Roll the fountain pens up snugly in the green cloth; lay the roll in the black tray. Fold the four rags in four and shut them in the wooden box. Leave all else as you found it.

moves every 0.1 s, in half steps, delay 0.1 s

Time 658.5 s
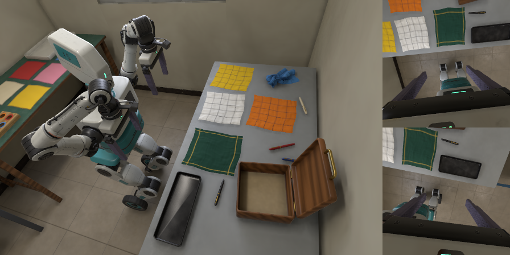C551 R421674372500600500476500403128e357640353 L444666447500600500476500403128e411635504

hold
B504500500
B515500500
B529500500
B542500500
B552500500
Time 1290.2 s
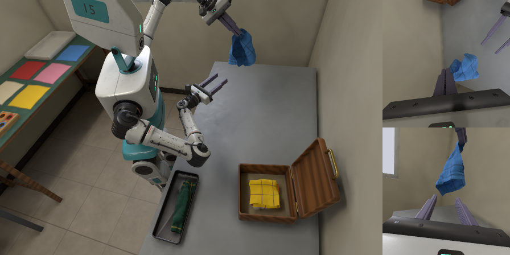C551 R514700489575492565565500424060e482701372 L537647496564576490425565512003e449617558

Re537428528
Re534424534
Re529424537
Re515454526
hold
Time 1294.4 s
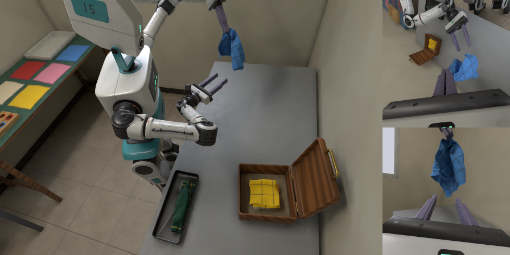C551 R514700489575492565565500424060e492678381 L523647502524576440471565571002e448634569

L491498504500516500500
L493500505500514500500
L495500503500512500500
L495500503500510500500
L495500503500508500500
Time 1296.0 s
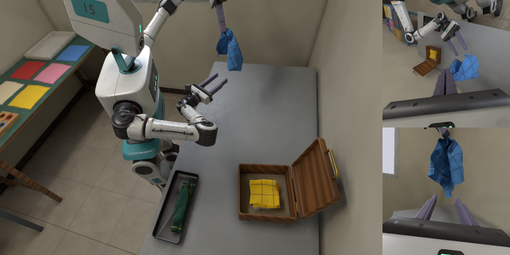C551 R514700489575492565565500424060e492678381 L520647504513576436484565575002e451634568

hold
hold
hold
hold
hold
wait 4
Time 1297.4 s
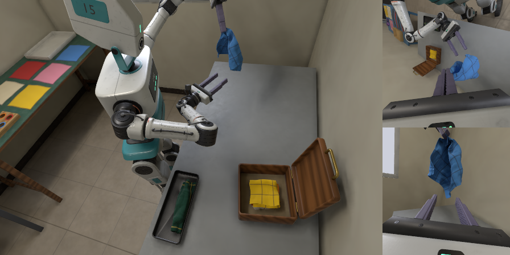C551 R514700489575492565565500424060e492678381 L520647504513576436484565575002e451634568

hold
hold
hold
hold
hold
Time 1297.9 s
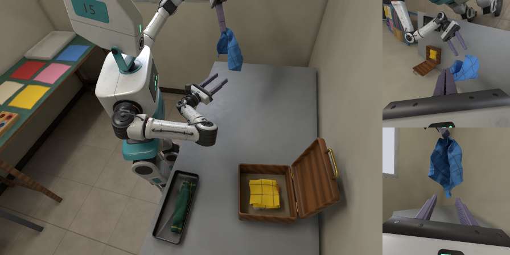C551 R514700489575492565565500424060e492678381 L520647504513576436484565575002e451634568

hold
hold
hold
hold
hold
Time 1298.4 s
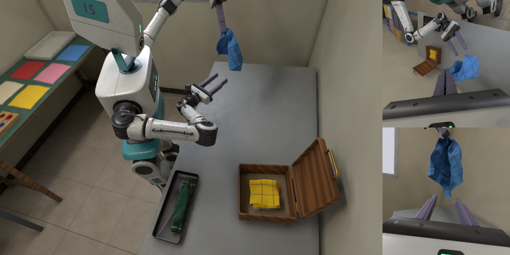C551 R514700489575492565565500424060e492678381 L520647504513576436484565575002e451634568

hold
hold
hold
hold
hold
hold
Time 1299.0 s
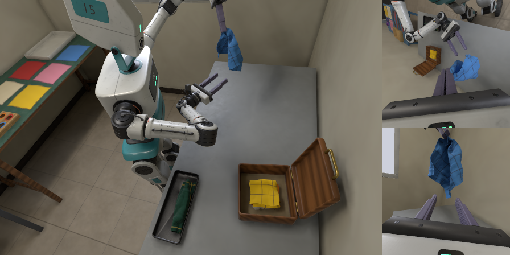C551 R514700489575492565565500424060e492678381 L520647504513576436484565575002e451634568

hold
hold
hold
hold
hold
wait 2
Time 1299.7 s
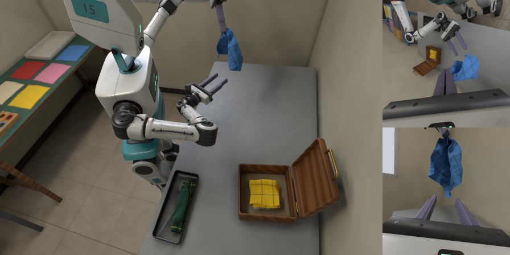C551 R514700489575492565565500424060e492678381 L520647504513576436484565575002e451634568

hold
R507502504
R515506507502502500500
R524508513
R531510519500500500500e501498513
R536510522e503492517
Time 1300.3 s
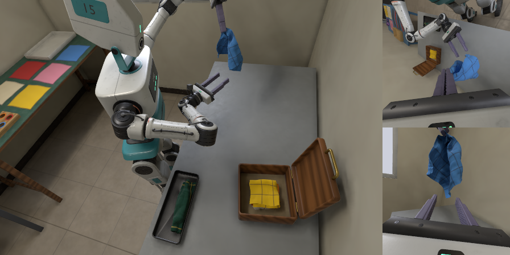C551 R517701491576492565565500424060e492680382 L520647504513576437484565575002e451634568

R540510525e502494519
R541510527
R541508527
R539504527
R539502529500500502497e501496525
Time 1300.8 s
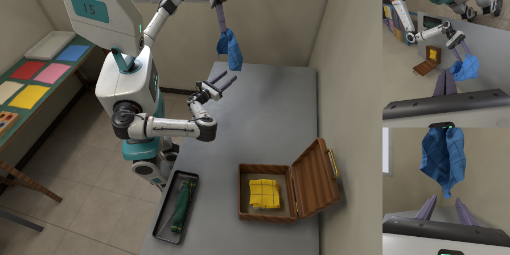C551 R528704498576492565565500424060e492679387 L520647504513576437484565575002e451634568

R539500529e500494527
R538498531500500500500e499498526
R535498528e499498526
R530498525e499496524
R523496519
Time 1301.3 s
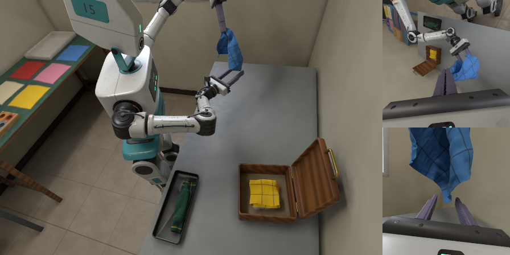C551 R539704506576492565565500424057e492679394 L520647504513576437484565575002e451634568

R516496514
hold
hold
R500500500
R502500500500500500473
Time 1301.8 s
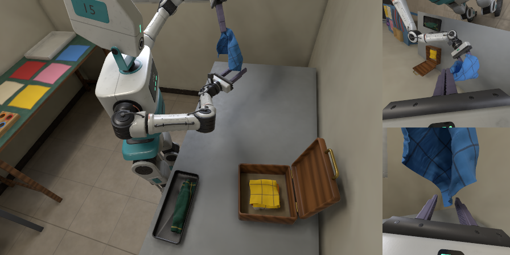C551 R542703510576492565565500424057e492678397 L520647504513576436484565575002e451634568

R500500500
hold
hold
hold
hold
